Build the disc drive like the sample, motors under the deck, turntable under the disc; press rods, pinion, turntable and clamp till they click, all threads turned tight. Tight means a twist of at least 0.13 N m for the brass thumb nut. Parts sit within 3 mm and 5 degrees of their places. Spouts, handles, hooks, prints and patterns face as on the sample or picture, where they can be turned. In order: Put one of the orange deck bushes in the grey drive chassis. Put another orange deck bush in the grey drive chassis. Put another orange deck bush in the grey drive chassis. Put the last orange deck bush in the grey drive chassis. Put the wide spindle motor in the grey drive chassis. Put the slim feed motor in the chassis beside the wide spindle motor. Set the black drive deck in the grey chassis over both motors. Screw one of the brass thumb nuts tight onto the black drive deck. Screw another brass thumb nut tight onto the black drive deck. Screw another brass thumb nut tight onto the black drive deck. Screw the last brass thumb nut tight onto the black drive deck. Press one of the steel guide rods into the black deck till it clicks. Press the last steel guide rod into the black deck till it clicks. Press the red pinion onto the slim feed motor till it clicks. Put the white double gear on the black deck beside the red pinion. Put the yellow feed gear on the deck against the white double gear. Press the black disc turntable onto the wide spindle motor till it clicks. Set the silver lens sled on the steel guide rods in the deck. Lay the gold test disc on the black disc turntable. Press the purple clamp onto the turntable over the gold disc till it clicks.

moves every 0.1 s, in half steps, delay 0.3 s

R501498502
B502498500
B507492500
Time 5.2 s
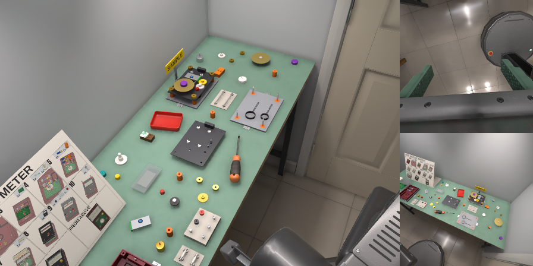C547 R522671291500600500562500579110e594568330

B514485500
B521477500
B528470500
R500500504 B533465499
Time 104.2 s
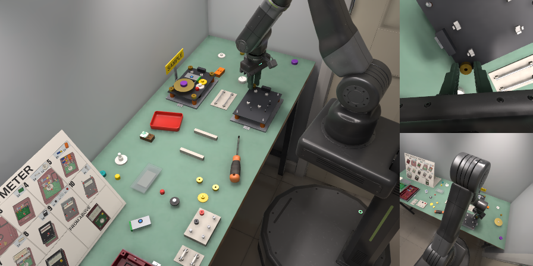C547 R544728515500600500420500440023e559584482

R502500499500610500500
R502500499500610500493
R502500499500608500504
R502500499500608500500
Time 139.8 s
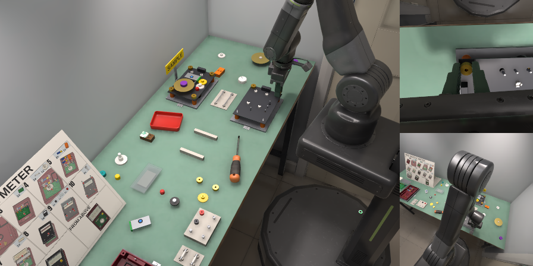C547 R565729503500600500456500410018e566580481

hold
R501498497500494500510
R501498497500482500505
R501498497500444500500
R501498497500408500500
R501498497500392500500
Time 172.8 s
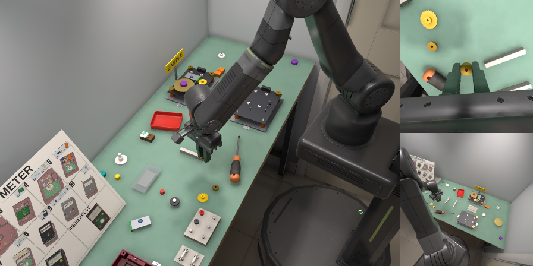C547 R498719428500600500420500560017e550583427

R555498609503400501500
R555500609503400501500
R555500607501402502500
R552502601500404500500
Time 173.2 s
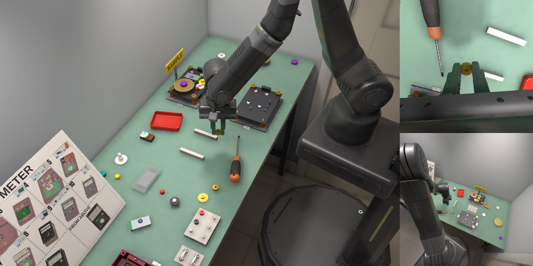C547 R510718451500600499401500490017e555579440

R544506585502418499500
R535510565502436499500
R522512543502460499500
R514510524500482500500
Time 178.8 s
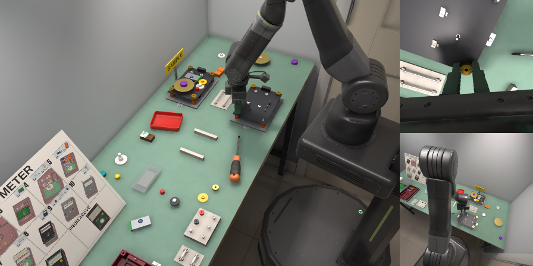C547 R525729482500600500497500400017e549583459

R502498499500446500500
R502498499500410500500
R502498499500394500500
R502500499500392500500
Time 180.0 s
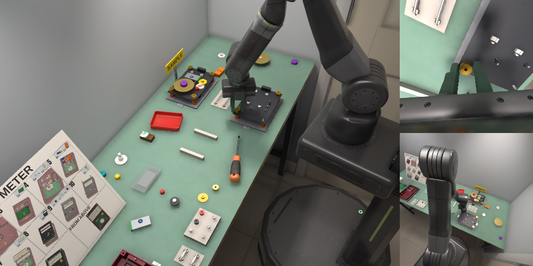C547 R526729482500600500597500523023e550583459

R503498501500392500500
R502498499500392500500
R502500499500390500500
R502500499502390499500
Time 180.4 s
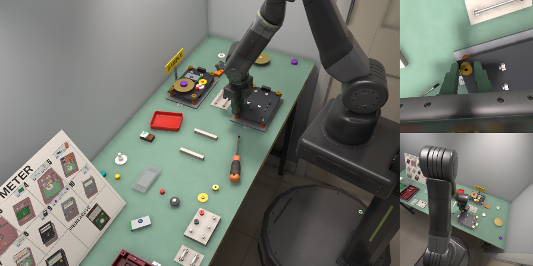C547 R525728482500600500549500587023e550583459

R502498499502390499500
R502498499500392500500
R503500501500392500500
R503500501500390500500
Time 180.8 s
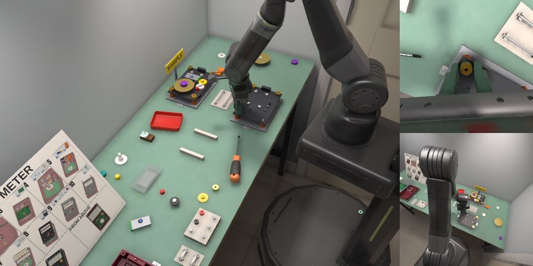C547 R525729482500600500468500595023e549584459

R502498499500390500500
R502498499500392500500
R502498499500392500500
R502500499500390500500
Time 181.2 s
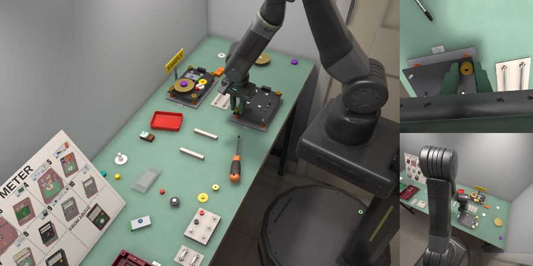C547 R525729482500600500408500540023e549584459

R502500499500390500500
R503498501500392500500
R501498502500392500500
R502500499498400501489
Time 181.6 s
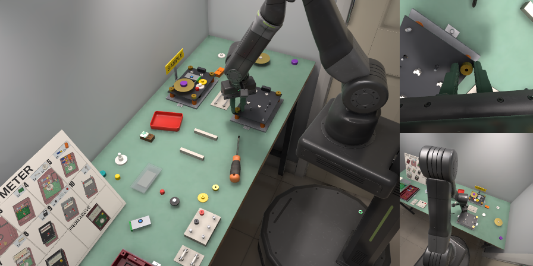C547 R525729482500600500408500460023e549584459

R502500499498442501500
R502498499500494500500
R502498499500550500500
R502498499500590500500
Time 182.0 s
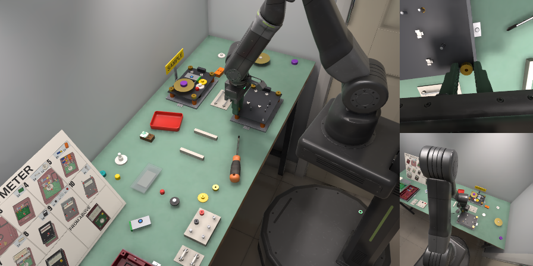C547 R526729482500600500452500412023e549584459

R503498501500606500500
R503498501500608500494
R503498501500610500500
R503498501500610500500
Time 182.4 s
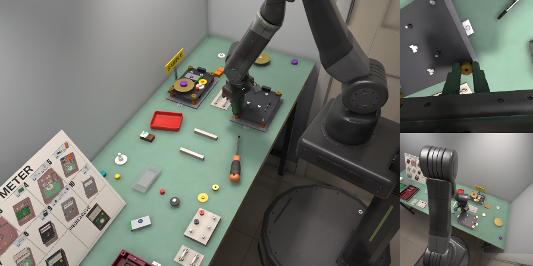C547 R525729482500600500413500451018e549584459

R503498501500610500500
R503498501500608500500
R503498501500608500500
R503498501500610500500
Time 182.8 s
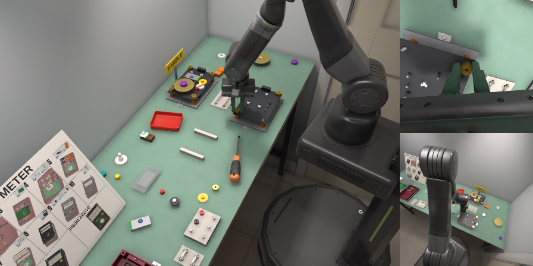C547 R525729482500600500405500531018e549584459

R503498501500610500500
R503498501500608500500
R503498501500608500500
R503498501500610500500
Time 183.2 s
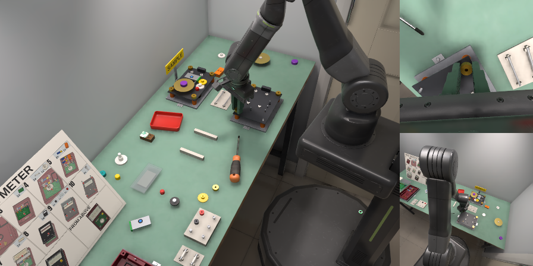C547 R525729482500600500459500591018e549584459

R503498501500610500500
R503498501500608500500
R502498499500608500500
R502498499500610500500
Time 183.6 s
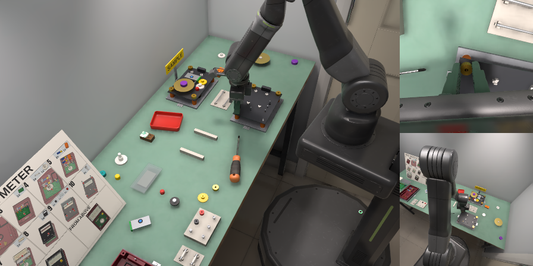C547 R525729482500600500539500592018e549584459

R502498499500610500500
R502498499500610500500
R502498499500608500500
R502498499500608500500
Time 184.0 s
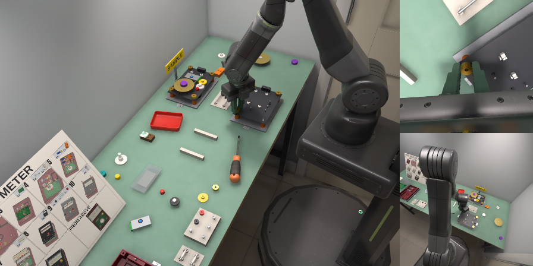C547 R525729482500600500594500533018e549584459

R502498499500610500500
R502498499500610500500
R502498499500608500500
R502498499500608500500
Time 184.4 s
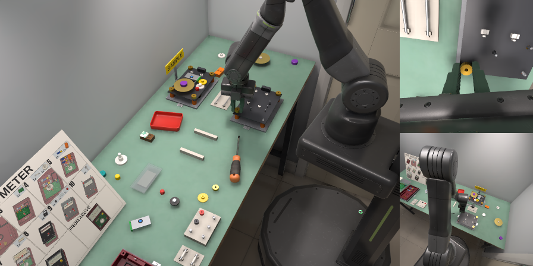C547 R525729482500600500588500453018e549584459

R502498499501610502500
R502498499501602502500
R502498499500564500500
hold
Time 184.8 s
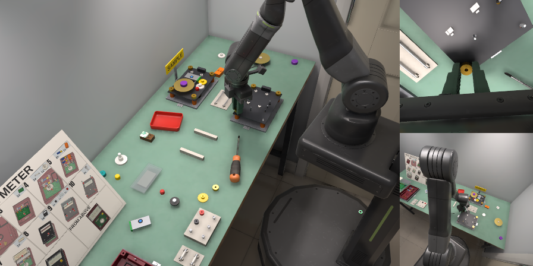C547 R525729482500600500525500403018e549584459

hold
hold
hold
hold
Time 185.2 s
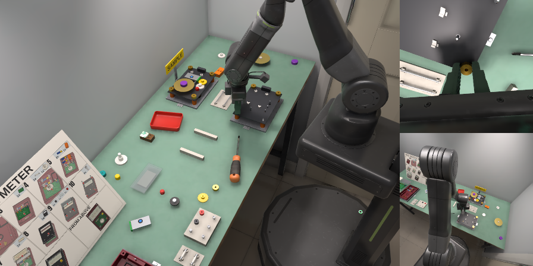C547 R525729482500600500497500400018e549584459

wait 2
R502498499500496500510
R502498499500482500505
R502498499500446500500
R502498499500410500500
R502498499500394500500
R502500499500392500500
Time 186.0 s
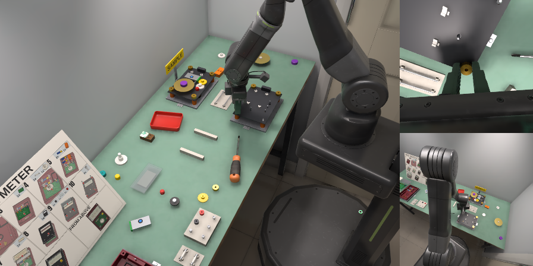C547 R525729482500600500509500400018e549584459

R502500499500392500500
R502498499500392500500
R502498499498390501500
R503498501498390501500
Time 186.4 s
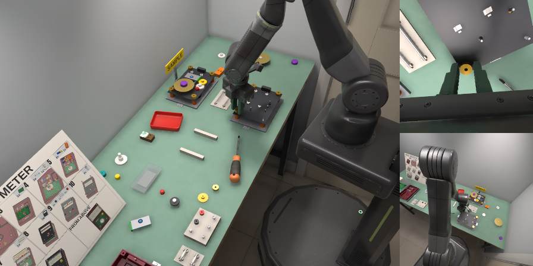C547 R525729482500600500577500436023e549584459

R503500501500392500500
R502500499500392500500
R502498499500390500500
R502498499500390500500
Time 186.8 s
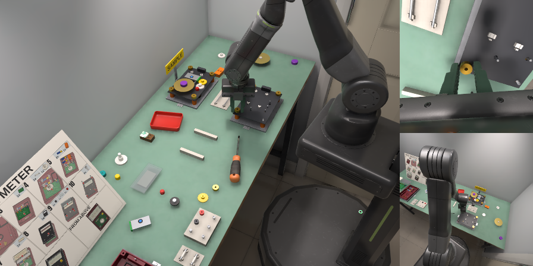C547 R525729482500600500599500513023e549584459

R502500499500392500500
R502500499500392500500
R503498501500390500500
R503498501500390500500
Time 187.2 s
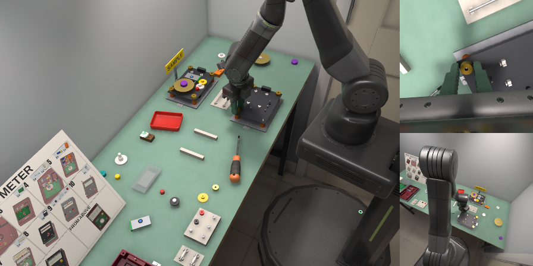C547 R525729482500600500557500582023e549584459

R502498499500392500500
R502500499500392500500
R502500499500392500500
R502498499500392500500
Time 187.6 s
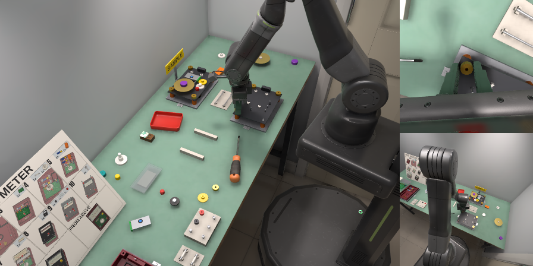C547 R526729482500600500478500598023e549584459

R502498499500390500500
R503498501500390500500
R501500502500392500500
R500500500498392501500
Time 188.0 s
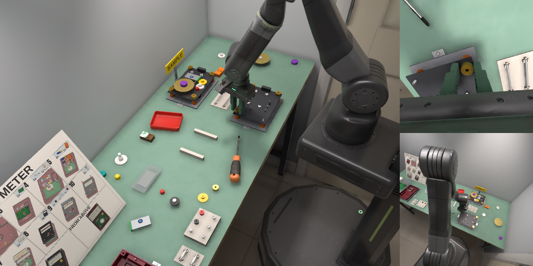C547 R525729482500600500414500550023e549584459

R502498499498390501500
R503498501501390502500
R502498499501392502500
R502500499500400500490
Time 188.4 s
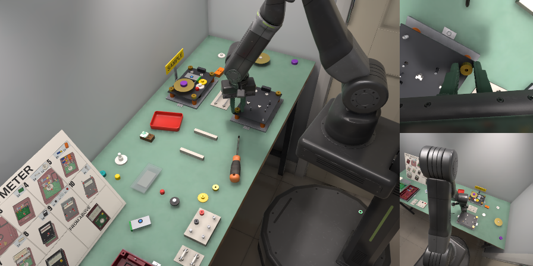C547 R525729482500600500405500470023e549584459

R502500499500442500500
R502500499500494500500
R502498499500550500500
R503498501500590500500
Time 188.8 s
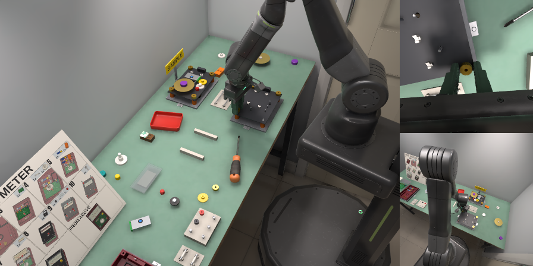C547 R525729482500600500451500413023e549584459

R502498499500606500500
R502498499500610500500
R502498499500610500493
R503498501500610500504
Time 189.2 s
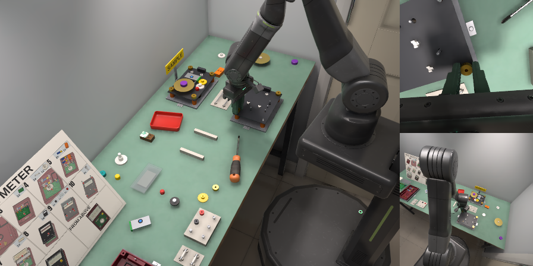C547 R526729482500600500418500442018e549584459

R503498501500608500500
R503498501500608500500
R503498501500610500500
R504498500500610500500
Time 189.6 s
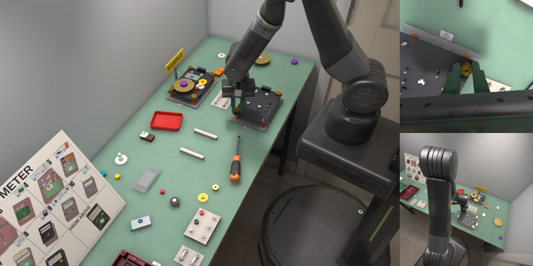C547 R525729482500600500402500522018e549584459

R504498500500608500500
R504498500500608500500
R504498500500610500500
R504498498500610500500
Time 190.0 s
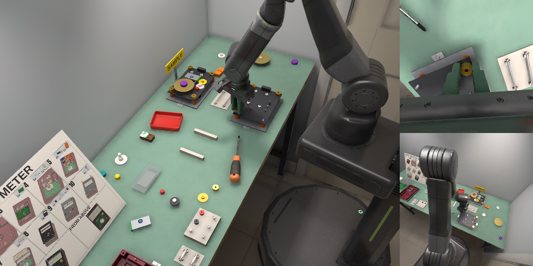C547 R525729482500600500450500587018e549584459

R504498498500610500500
R504498498500610500500
R504498498499608498500
R504498498500608500500
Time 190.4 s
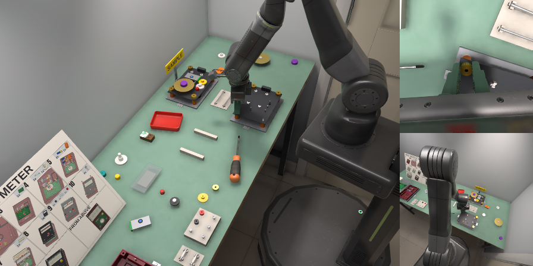C547 R525729482500600500530500595018e549584459

R504498498500610500500
R503498496498610501500
R503498496498608501500
R503498496500608500500
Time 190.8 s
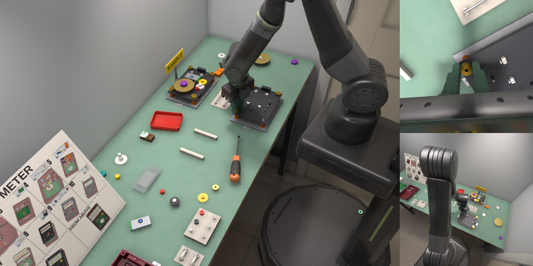C547 R525729482500600501591500542018e549584459

R503498496500610500500
R503498496498610501500
R501498497498608501500
R501498497500608500500
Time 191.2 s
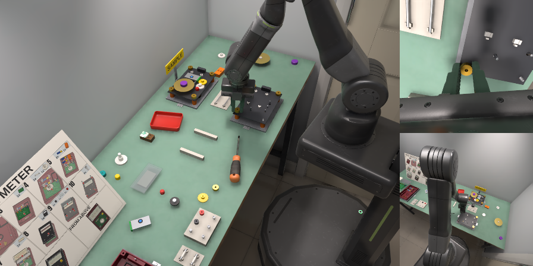C547 R525729482500600501592500462018e549584459

R501498497500610500500
R501498497500602500500
R501498497501564502500
hold
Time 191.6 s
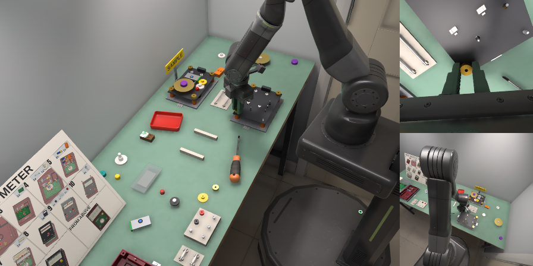C547 R526729482501600500535500406018e549584459

hold
hold
R501498497500494500510
R501498497500482500505
